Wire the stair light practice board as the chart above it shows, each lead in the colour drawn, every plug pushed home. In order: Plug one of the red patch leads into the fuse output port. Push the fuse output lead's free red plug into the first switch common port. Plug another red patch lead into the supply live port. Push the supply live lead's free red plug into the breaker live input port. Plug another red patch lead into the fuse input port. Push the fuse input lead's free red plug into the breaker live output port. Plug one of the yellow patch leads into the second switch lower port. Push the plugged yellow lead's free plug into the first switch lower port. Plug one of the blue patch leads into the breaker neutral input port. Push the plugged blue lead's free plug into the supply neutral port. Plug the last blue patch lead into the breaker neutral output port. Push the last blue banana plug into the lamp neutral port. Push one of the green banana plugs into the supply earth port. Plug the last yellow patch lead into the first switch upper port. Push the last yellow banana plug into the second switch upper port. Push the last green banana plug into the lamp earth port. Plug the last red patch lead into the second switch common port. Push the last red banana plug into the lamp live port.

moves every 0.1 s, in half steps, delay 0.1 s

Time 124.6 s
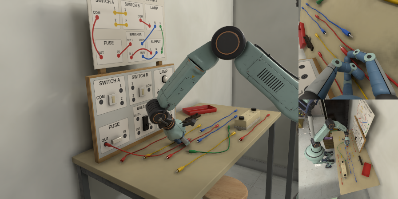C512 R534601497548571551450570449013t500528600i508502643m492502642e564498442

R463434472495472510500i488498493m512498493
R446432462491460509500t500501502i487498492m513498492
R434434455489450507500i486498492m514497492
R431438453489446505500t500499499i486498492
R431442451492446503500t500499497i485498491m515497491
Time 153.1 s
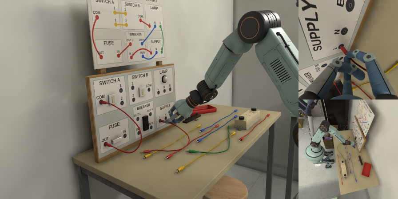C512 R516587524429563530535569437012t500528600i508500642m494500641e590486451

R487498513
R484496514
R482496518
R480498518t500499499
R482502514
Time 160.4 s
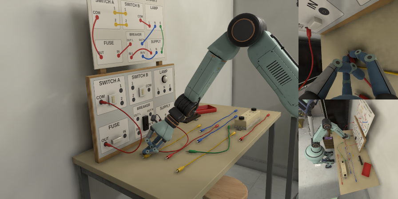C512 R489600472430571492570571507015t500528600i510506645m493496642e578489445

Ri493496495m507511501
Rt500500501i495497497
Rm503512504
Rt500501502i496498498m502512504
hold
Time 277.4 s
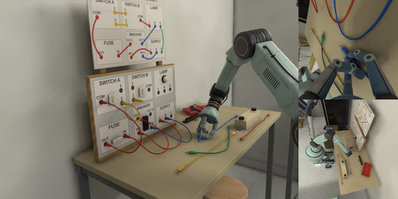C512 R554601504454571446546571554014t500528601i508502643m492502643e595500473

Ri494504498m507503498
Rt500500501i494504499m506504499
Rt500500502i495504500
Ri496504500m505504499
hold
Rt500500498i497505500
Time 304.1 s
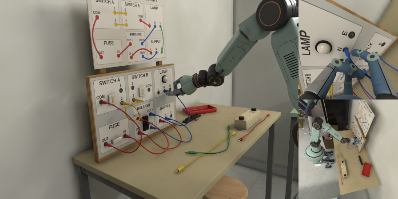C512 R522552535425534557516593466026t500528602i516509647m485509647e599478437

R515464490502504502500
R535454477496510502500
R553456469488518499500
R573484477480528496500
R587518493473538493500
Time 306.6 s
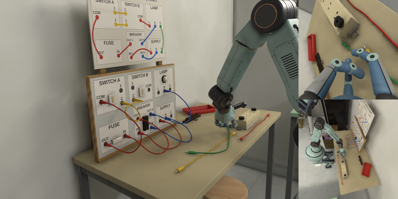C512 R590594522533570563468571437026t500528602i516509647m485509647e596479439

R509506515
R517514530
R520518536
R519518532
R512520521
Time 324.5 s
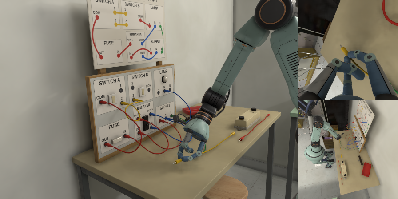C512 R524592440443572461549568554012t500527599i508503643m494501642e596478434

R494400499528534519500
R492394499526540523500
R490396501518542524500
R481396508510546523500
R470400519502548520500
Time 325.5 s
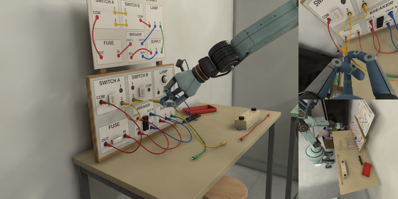C512 R507543452426558533565574516012t500527599i508503643m494501642e634473418

R430472557484552496500
R426478559484550498500
R423482562484548498500
R432492555486542499500
R449502545490530499500
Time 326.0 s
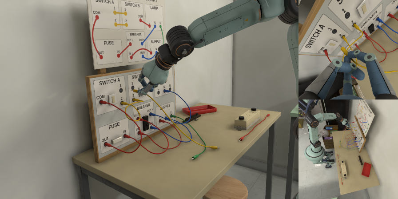C512 R487537468448568552565571473012t500527599i508503643m494501642e607473424

R467504531496518500500
R478504520500508500500
hold
R498500504
R500500500502500502500
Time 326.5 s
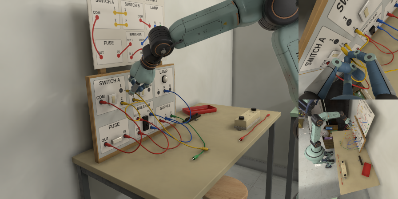C512 R481538474455570555562569463012t500527599i508503643m494501642e593477426

hold
R500500500500500500500
hold
hold
hold
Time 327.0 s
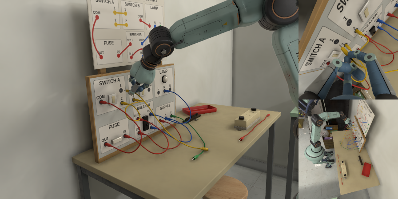C512 R481538474455570556561570463012t500527599i508503643m494501642e593477426

R495498508495496493500
R488494515489490487500
R486496515491492491500
R489498509
R493500505
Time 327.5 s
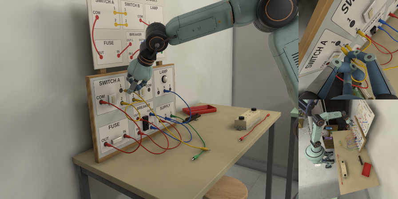C512 R478537477457575550567564462012t500527599i508503643m494501642e590478428

R493500505
R491500507
R491500507
R493500505
hold
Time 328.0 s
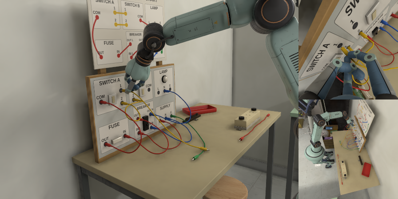C512 R476537478457575550567564462012t500527599i508503643m494501642e588479428

hold
hold
hold
R495500506
R489500509
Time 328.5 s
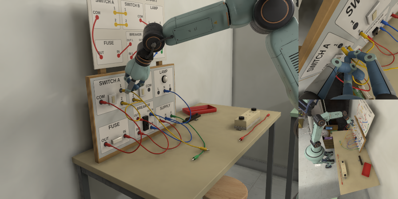C512 R476537478456575550567564462012t500527599i508503643m494501642e588479428

R487500511
R487502511
R487498513500500500500
R484496514
R484498516
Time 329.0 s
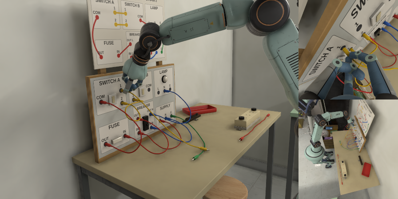C512 R474537480457575549567563462015t500527599i508507644m494505643e585481429

R484498514
R487500513t500500501i487493492m514492491
R491504511i487493492m514492491
R500508504t500501502m514491491
R506510499t500501502
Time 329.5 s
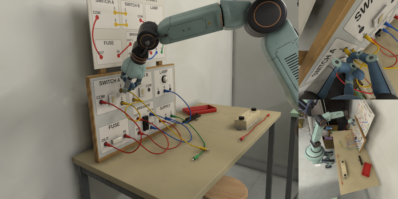C512 R473536481457576549568563462017t500528600i509509644m494508643e583482430

R506508499
hold
hold
Rt500499498i504503499m496503500
Ri507504499m493504499
R500502502
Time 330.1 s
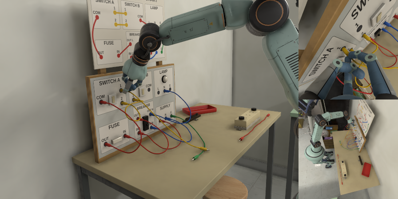C512 R474537480457575550567564462014t500528602i509505643m493503643e585481429

Ri507504499m494504499
Rt500500501i506503502m492505503
Ri503502503m495504504
Rt500501502i499499503m498501504
Ri498499502m500500502
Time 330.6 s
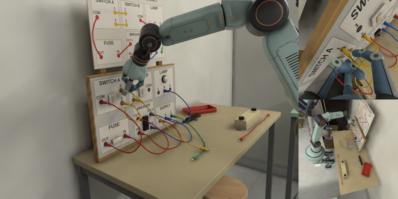C512 R474537481457575550567564462029t500528601i518510643m483509644e585481429

Rt500500498i499499502m501500501
Ri500500502m501500501
hold
hold
R505482494500502504500
R511466487497506508500t500500501
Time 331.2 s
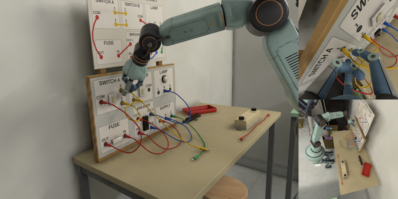C512 R474537481457575550567564462028t500528599i517510647m483510647e585481429

R529458475488514515500t500500502
R546464467480524518500
R561494470474536513500t500501502
R568526481471544507500
R565544491472546503500
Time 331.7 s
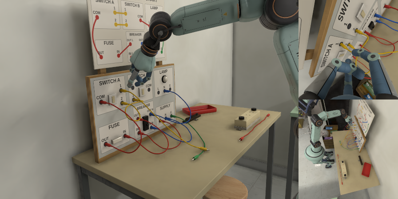C512 R484530474457576548550565443028t500528602i517510647m484509647e596476426

R559546494474546503500
R555546496476548503500
R553544497476550503500
R551544497478552502500
R549544497480552500500
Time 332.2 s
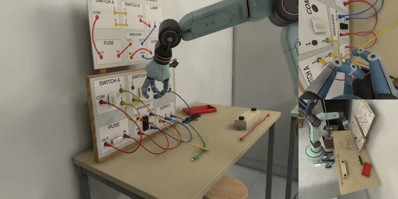C512 R500543472474586543514548413029t500529602i517510647m484509647e601475426

R544542499484550500500
R546544499484552500500
R546544499486554499500
R544542499488552497500
R544542499490552495500
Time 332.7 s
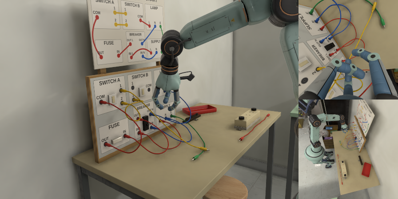C512 R514555472494593537469534411029t500529602i517510647m484509647e600475426

R546544499490554495500
R546548499493556493500
R544548499495554491500
R546548499497552490500
R548550501497552488500
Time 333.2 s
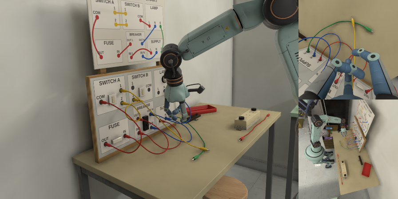C512 R527567471515595528430531435029t500529602i517510647m484509647e595477428

R548554501499552486500
R546558499500550482500
R540558498500544482500
R530554501500534482500
R516546502499522486500
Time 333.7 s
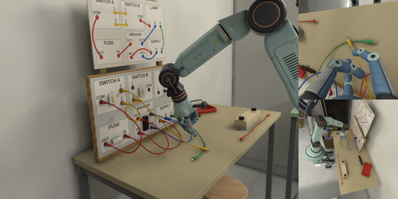C512 R541582471539591515413542473029t500529602i517510647m484509647e586481433

R504536500499512490500
R500520500
hold
hold
hold
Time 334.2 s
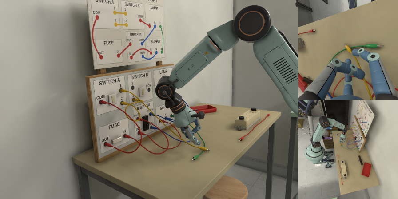C512 R543590471548587510414549482029t500529602i517510647m484509647e579486437

hold
R510514505499510510500
R519530510498518516500
R515530508499514512500
R502524502
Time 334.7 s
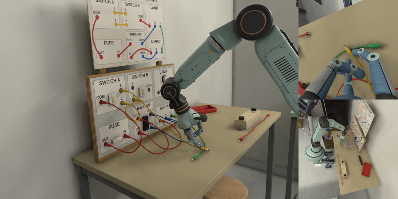C512 R546594472542591505410542489029t500529602i517510647m484509647e581485437

R494522499
R494520499
R496512500
hold
hold
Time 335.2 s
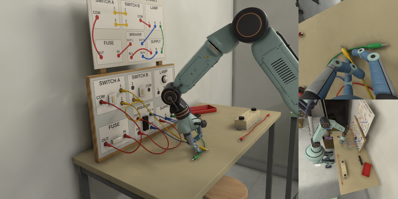C512 R545599472541591505410542490029t500529602i517510647m484509647e579486439

hold
hold
hold
R496498500
R494496499
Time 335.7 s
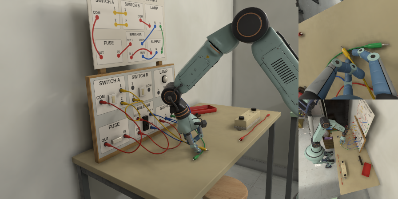C512 R545599472541591505410541490029t500529602i517510647m484509647e579486439

hold
hold
hold
hold
hold
Ri493496500m507496500
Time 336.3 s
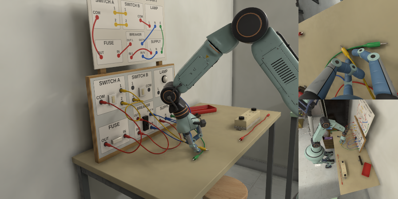C512 R544598472541591505410541490029t500529602i517510647m484509647e579486439

Ri487493494m513492494
Ri486492493m514492493
Ri486492491m514492491
Ri486493491m514493491
Ri485495490m515496490
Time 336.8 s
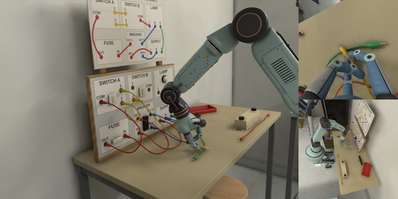C512 R544598472541591505410541490014t500529602i508502643m492501643e579486439

Rt500499498i485497491
Ri486499492
Rt500499498m514499492
Ri486499492
hold
hold
